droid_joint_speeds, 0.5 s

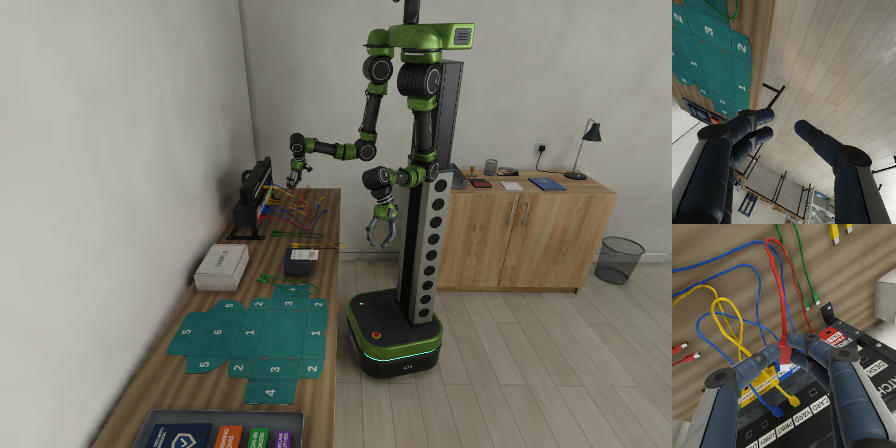R joints 3 2 103 -25 -110 -56, 501 -268 996, 33 11 -94, 61 74 30, 8, tips 0 -12 145, 12 11 147, -12 13 146. L joints 33 -23 128 -28 -111 -35, 282 428 1021, 33 34 -88, -94 6 -33, 22, tips 0 20 146, 12 -19 147, -12 -19 147. Torso joints 806. Base. Camera 702 1517 1706, -21 -86 -46, -97 24 -1

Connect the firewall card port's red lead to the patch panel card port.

[-0.05, 0.46, -0.70, -0.37, 0.33, -0.63, 1.00, 0.000, 0.000, 0.000, 0.000, 0.000, 0.000, 0.000, 0.000, 0.000, 0.00, 0.00, 0.00, 0.00, 0.00, 0.00, 0.83, 0.000, 0.000, 0.000, 0.000, 0.000, 0.000, 0.000, 0.000, 0.000, 0.000, 0.000, 0.000, 0.000]
